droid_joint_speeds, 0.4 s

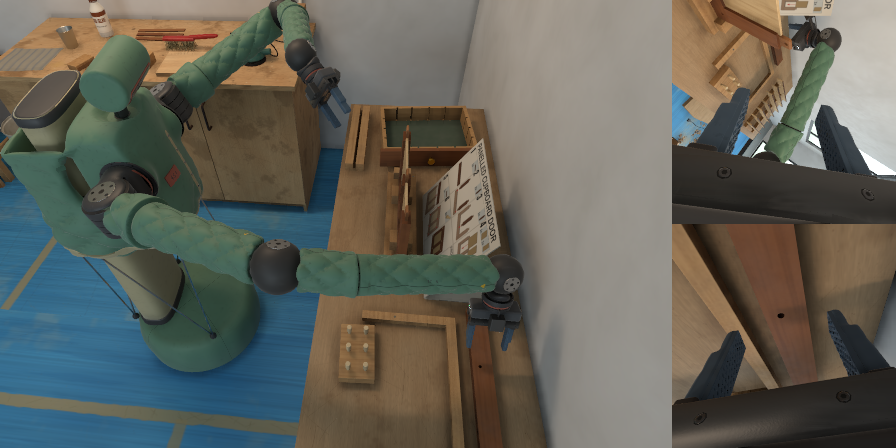R joints 102 30 -122 43 96 -85 105, 1046 -528 85, -3 -34 -94, 100 -8 0, 74. L joints 113 45 -85 124 -102 46 -40, 682 -29 406, 54 -69 -48, 41 -29 87, 60. Torso joints 499. Base. Camera 721 -1030 1096, -4 66 -75, 100 3 -3

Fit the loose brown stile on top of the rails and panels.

[-0.17, 0.01, 0.04, -0.10, -0.04, 0.09, -0.03, 0.32, 0.00, 0.00, 0.00, 0.00, 0.00, 0.00, 0.00, 0.46, 0.001, 0.000, 0.000, 0.000]
